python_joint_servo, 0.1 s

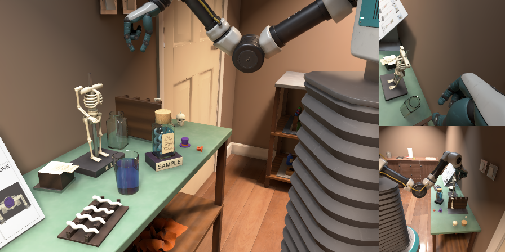R joints 46 23 94 33 -98 -3, 594 -330 310, 4 8 -100, 98 19 5, 7, tips 15 31 125, 15 63 125, 7 44 74, -10 40 66, -22 39 59. Torso joints 359. Base. Camera 483 681 427, -5 -94 -34, -100 4 2
arm.servo_j([0.798, 0.404, 1.637, 0.582, -1.709, -0.053])
arm.gripper.move(0.007)
arm.move_thumb(0.015, 0.031, 0.125)
arm.move_index(0.015, 0.063, 0.125)
arm.move_middle(0.007, 0.044, 0.074)
arm.move_ring(-0.010, 0.040, 0.066)
arm.move_little(-0.022, 0.039, 0.059)
torso.move(0.359)
base.move(0.000, 0.000, 0.000)

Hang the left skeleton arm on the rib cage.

arm.servo_j([0.714, 0.520, 1.611, 0.831, -1.631, -0.182])
arm.gripper.move(0.006)
arm.move_index(0.015, 0.062, 0.125)
arm.move_middle(0.007, 0.043, 0.073)
arm.move_little(-0.021, 0.040, 0.059)
